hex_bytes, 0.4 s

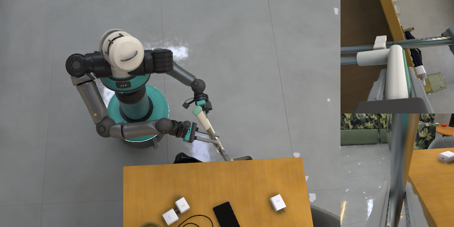R 126 1604 501, 95 25 -18, -20 6 -98, 18. L 99 1722 578, 17 1 -99, -24 -97 -5, 26. Camera 2473, -4 93 36, 100 4 0

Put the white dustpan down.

7B27D082C8F1816777FFF800800800800800800FFF
